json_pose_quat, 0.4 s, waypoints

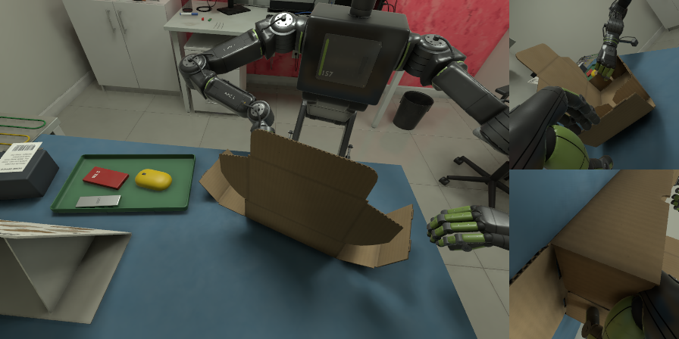R 542 -134 842, 85 -24 -47, 22 97 -10, 0, tips 18 37 107, 19 51 108, 6 45 62, -10 43 56, -22 42 50. L 570 268 919, 2 -44 -90, 12 89 -44, 42, tips 15 -18 124, 21 -75 125, 4 -76 125, -13 -76 121, -28 -78 109. Base. Camera 932 -33 1367, -66 -19 -73, -32 95 4
{"right": {"position": [0.542, -0.134, 0.842], "rotation": [0.506, 0.068, 0.854, -0.099], "gripper": 0.000, "thumb": [0.018, 0.037, 0.107], "index": [0.019, 0.051, 0.108], "middle": [0.006, 0.045, 0.062], "ring": [-0.010, 0.043, 0.056], "little": [-0.022, 0.042, 0.050]}, "left": {"position": [0.570, 0.268, 0.919], "rotation": [0.024, 0.057, 0.972, -0.227], "gripper": 0.042, "thumb": [0.015, -0.018, 0.124], "index": [0.021, -0.075, 0.125], "middle": [0.004, -0.076, 0.125], "ring": [-0.013, -0.076, 0.121], "little": [-0.028, -0.078, 0.109]}, "base": [0.000, 0.000, 0.000]}

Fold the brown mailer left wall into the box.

{"right": {"position": [0.543, -0.135, 0.836], "rotation": [0.512, 0.067, 0.850, -0.103], "thumb": [0.019, 0.059, 0.091], "index": [0.024, 0.030, 0.089], "middle": [0.006, 0.045, 0.063], "ring": [-0.011, 0.042, 0.056], "little": [-0.022, 0.042, 0.051]}, "left": {"position": [0.564, 0.228, 0.877], "rotation": [0.019, 0.054, 0.958, -0.280], "index": [0.021, -0.076, 0.125], "middle": [0.004, -0.076, 0.126]}}
